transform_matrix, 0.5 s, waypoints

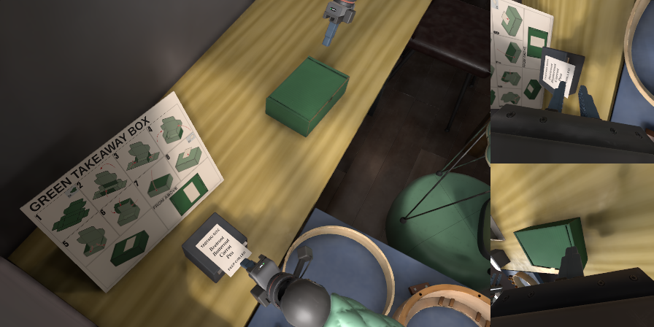R 726 -12 137, 11 41 -91, -24 -88 -42, 0. L 673 740 99, 64 -30 -71, -67 22 -71, 26. Camera 575 997 976, 21 -49 -84, -92 -39 0
right matrix: 0.965 -0.237 0.111 0.726 -0.262 -0.875 0.407 -0.012 0.000 -0.422 -0.907 0.137; gripper: 0.000
left matrix: -0.369 -0.673 0.641 0.673 -0.927 0.219 -0.303 0.740 0.063 -0.706 -0.705 0.099; gripper: 0.026

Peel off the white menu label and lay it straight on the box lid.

right matrix: 0.965 -0.237 0.111 0.726 -0.262 -0.875 0.407 -0.012 0.001 -0.422 -0.907 0.137
left matrix: -0.367 -0.673 0.642 0.704 -0.928 0.218 -0.302 0.730 0.063 -0.706 -0.705 0.091
